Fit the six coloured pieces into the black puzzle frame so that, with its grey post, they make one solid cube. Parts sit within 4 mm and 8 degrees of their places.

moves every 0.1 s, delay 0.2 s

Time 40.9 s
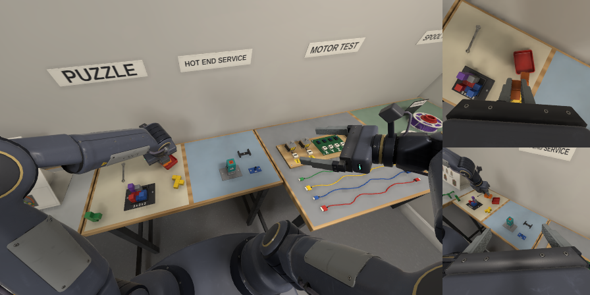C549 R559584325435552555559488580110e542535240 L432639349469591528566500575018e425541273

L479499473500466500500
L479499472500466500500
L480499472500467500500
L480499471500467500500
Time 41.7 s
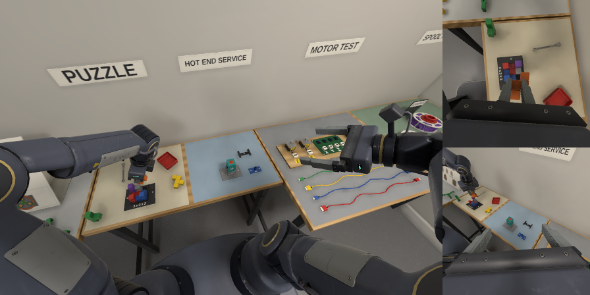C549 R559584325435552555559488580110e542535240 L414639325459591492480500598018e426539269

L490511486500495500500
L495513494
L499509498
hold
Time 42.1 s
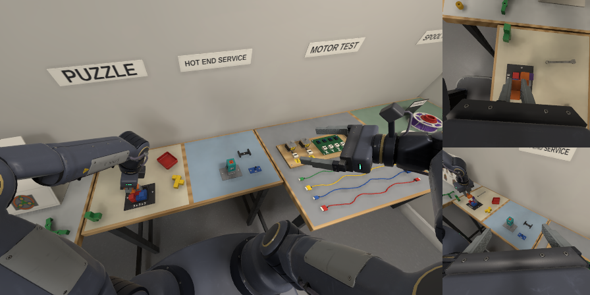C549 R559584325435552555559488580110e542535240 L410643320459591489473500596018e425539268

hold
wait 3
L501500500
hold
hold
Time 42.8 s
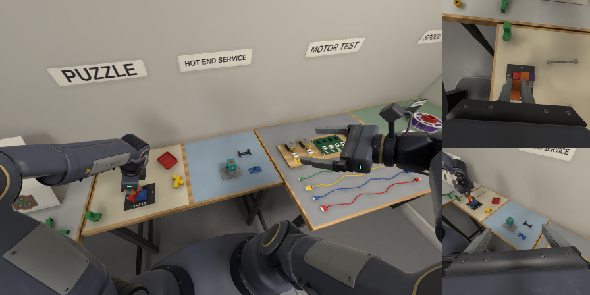C549 R559584325435552555559488580110e542535240 L411644320459591489473500596018e425539269

hold
L500500499
L500503499
L499505499
L499505499
L500505499
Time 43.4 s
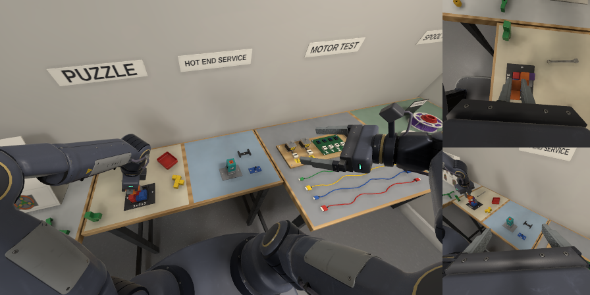C549 R559584325435552555559488580110e542535240 L411645320459591489473500596018e425539270

L500505499
L500505499
L499505499
L499505500
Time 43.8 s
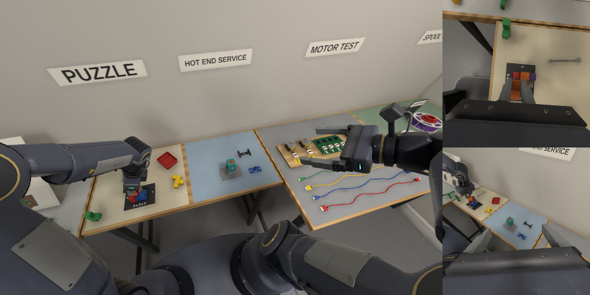C549 R559584325435552555559488580110e542535240 L411647320459591489473500596018e426540271

L500504500
L500504499
L500505499
L500505499
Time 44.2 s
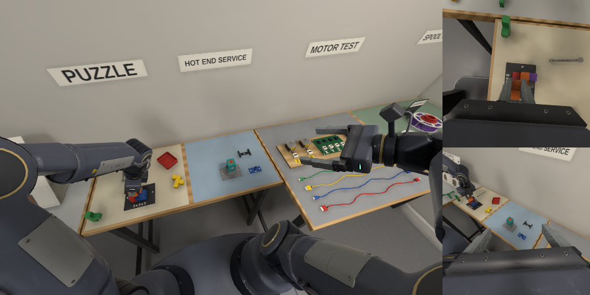C549 R559584325435552555559488580110e542535240 L410649321459591489473500596018e426540273

L500505499
L500505499
L500505499
L500504500
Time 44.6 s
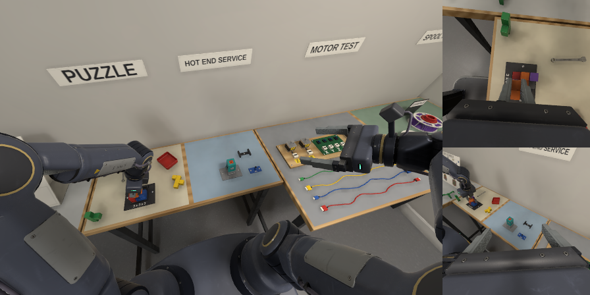C549 R559584325435552555559488580110e542535240 L410652320459591489473500596018e426541275

L500504500
L500505499
L500505499
L500503499
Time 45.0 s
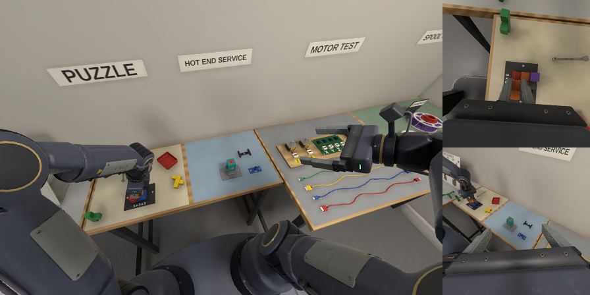C549 R559584325435552555559488580110e542535240 L410655321459591489473500596018e426542276

L500501499
L500500499
hold
hold
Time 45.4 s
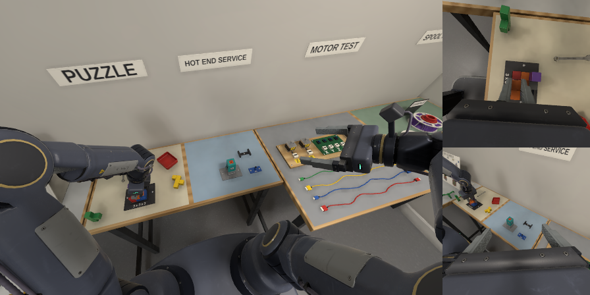C549 R559584325435552555559488580110e542535240 L410656321459591489473500596018e427542277

L500500499500500500510
L500500499500500500508
hold
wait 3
L502495500
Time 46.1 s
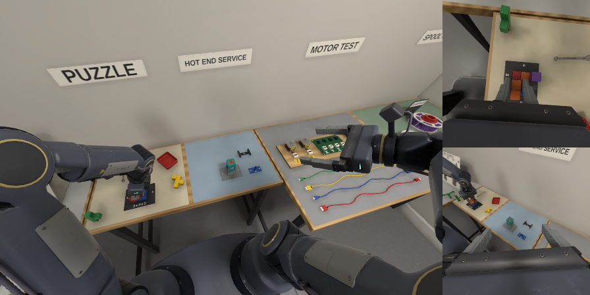C549 R559584325435552555559488580110e542535240 L410656320459591489473500596026e427542277

L506487501
L505478500500501500513
L500473497500504500500
L491476493500510500500
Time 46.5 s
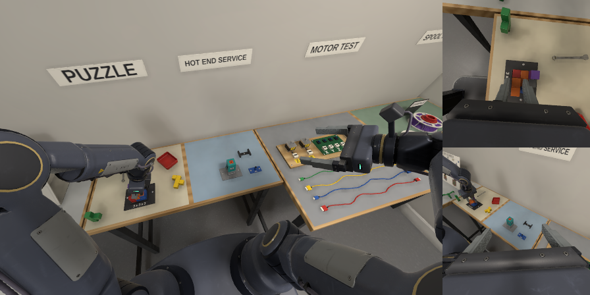C549 R559584325435552555559488580110e542535240 L412649321459591489475500597027e426541274

L482488488500519500500
L477496486500527499500
L476499485500532499500
L476499485500534499500
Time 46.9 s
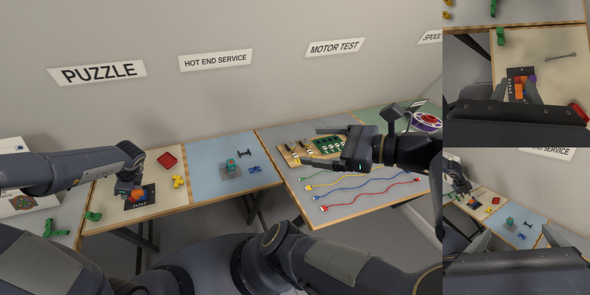C549 R559584325435552555559488580110e542535240 L406644317458591500500500600039e421537260

L478499486500533500500
L478499486500533500500
L478499485500534500500
L480499486499532500500
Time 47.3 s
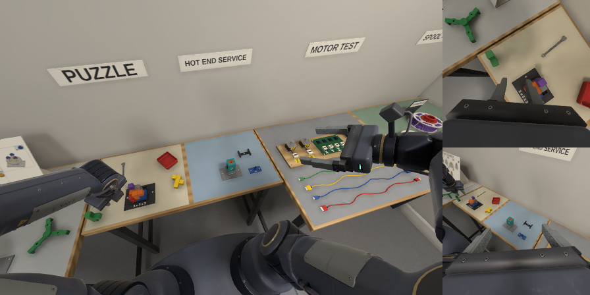C549 R559584325435552555559488580110e542535241 L394644310466591522554500584039e416536243

L483499487499528500500
L486500489499524499500
L488499492500519500500
L493499495500511501500
